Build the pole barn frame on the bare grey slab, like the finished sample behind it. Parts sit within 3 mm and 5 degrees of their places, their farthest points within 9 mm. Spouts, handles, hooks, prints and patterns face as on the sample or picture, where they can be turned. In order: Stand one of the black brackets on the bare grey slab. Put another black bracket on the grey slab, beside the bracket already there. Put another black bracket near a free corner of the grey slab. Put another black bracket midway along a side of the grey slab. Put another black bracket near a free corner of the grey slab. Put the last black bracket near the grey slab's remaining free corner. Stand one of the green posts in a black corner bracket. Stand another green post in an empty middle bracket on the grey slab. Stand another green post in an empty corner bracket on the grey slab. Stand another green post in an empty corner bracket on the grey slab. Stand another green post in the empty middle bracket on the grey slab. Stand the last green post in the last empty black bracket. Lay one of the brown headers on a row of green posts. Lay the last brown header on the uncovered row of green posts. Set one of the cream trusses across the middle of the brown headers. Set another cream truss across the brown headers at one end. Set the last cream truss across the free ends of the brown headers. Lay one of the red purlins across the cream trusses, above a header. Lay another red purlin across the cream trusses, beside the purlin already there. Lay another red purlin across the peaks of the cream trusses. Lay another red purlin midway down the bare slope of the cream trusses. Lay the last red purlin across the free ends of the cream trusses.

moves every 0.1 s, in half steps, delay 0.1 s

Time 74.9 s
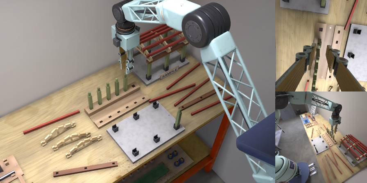C549 R491797553502600499560499420032e557665469

R499510502
hold
hold
R500512500
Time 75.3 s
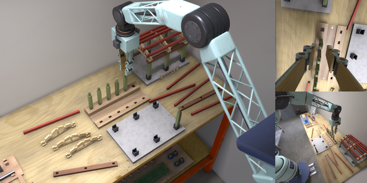C549 R491798553500600501560500420032e558664468

R500526500500498500500
R498544499500496500500
R497554500500494500500
R497554500
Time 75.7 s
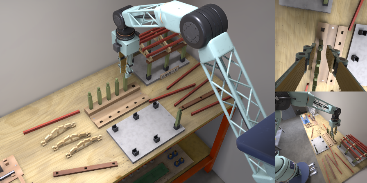C549 R490806553500600500562500421032e556667471

R500548500
R500532500
R500520500
hold
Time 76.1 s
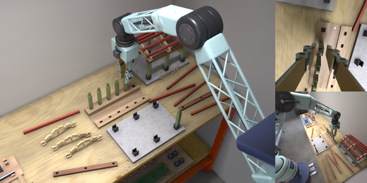C549 R490814553501600500562500422032e554670473

R500502500
hold
R500500500500500500468
hold
hold
